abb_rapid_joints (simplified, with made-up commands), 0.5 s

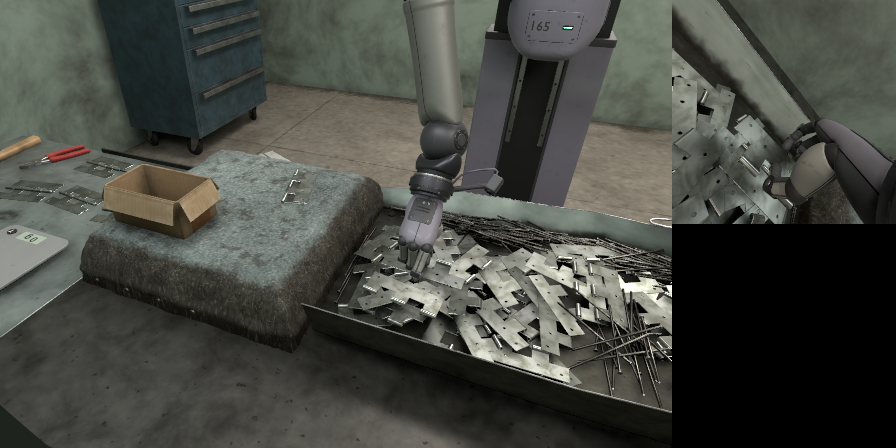R joints 109 8 14 100 27 32 -33, 520 -111 83, 0 0 -100, 100 -6 0, 13, tips 14 21 91, 15 55 91, 5 38 53, -8 36 47. Torso joints 593. Camera 1054 -22 518, -77 -33 -55, -39 92 0
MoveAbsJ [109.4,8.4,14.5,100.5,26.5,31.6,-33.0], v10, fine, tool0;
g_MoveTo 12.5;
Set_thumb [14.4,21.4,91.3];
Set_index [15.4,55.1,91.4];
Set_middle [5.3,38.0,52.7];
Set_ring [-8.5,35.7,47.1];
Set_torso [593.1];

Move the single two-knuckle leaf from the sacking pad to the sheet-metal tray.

MoveAbsJ [98.4,0.6,16.0,90.9,35.1,36.2,-30.3], v150, fine, tool0;
g_MoveTo 9.4;
Set_thumb [14.4,21.4,90.4];
Set_index [15.4,54.1,91.3];
Set_middle [5.3,38.1,52.7];
Set_ring [-8.5,35.8,47.1];
